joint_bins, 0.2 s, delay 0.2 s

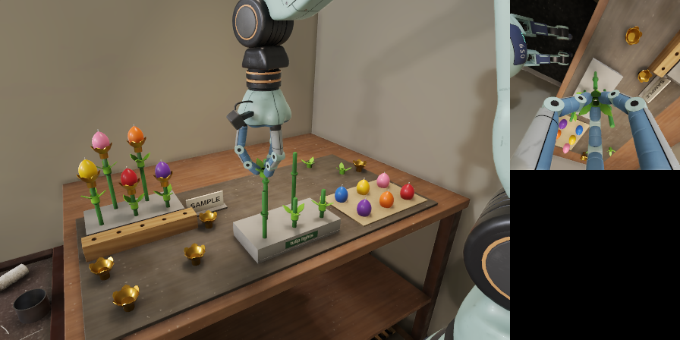R joints 6 -2 113 1 60 16, 364 -39 206, 0 0 -100, 92 -39 0, 11, tips 0 -13 146, 12 7 146, -11 7 146. Torso joints 239. Base. Camera 31 407 452, 57 -71 -41, -79 -62 -2

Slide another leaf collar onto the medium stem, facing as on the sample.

128 130 133 129 119 123 0 128 128 128 128 128 128 128 128 128 128 128 128 128
